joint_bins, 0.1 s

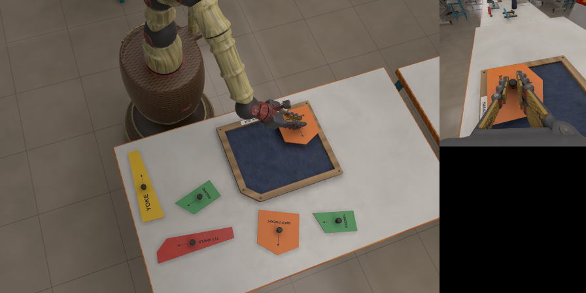R joints -6 7 27 106 86 42 51, 610 252 75, 35 71 -61, 90 -44 1, 19. Torso joints 30. Base. Camera 896 -401 1346, -27 25 -93, 57 82 6

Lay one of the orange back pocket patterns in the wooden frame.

128 128 129 128 129 128 127 0 128 128 128 128
